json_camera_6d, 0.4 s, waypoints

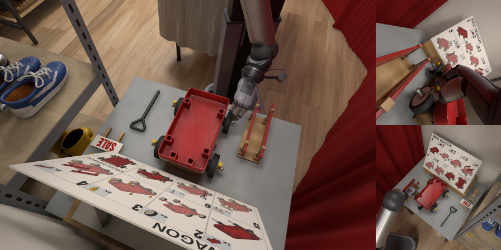R 147 -27 663, -23 63 74, -34 66 -67, 1, tips 13 29 104, 13 47 106, 6 37 55, -9 35 49. Base. Camera 653, 0 -51 -86
{"arm": {"position": [0.147, -0.027, 0.663], "rotation": [0.911, 0.409, -0.058, -0.340, 0.663, -0.667], "gripper": 0.001, "thumb": [0.013, 0.029, 0.104], "index": [0.013, 0.047, 0.106], "middle": [0.006, 0.037, 0.055], "ring": [-0.009, 0.035, 0.049]}, "base": [0.000, 0.000, 0.000]}

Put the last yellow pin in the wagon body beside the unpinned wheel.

{"arm": {"position": [0.147, -0.025, 0.665], "rotation": [0.912, 0.404, -0.062, -0.340, 0.667, -0.663], "gripper": 0.000, "thumb": [0.013, 0.033, 0.103], "index": [0.014, 0.040, 0.103], "middle": [0.006, 0.037, 0.055], "ring": [-0.009, 0.035, 0.048]}, "base": [0.000, 0.000, 0.000]}
